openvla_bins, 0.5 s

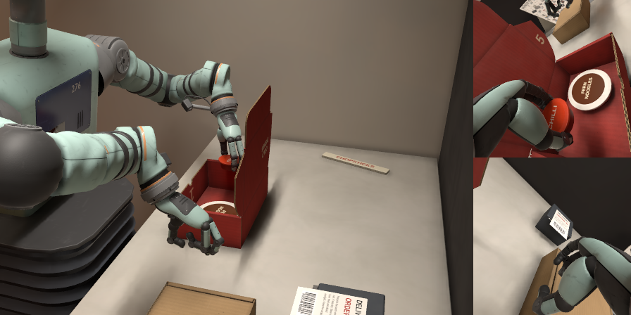R -71 160 913, -1 90 44, 90 20 -39, 24, tips 13 14 91, 14 64 91, 5 36 62. L -14 11 1252, 3 92 39, -43 -34 84, 42, tips 12 -11 104, 18 -66 105, 3 -65 105. Base. Camera 1467, 0 -90 -44

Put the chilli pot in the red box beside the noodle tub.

128 128 128 128 128 128 75 128 128 128 128 128 128 128 128 128 127 174 152 128 129 131 88 128 128 128 128 128 128 128 128 128 128 128 128
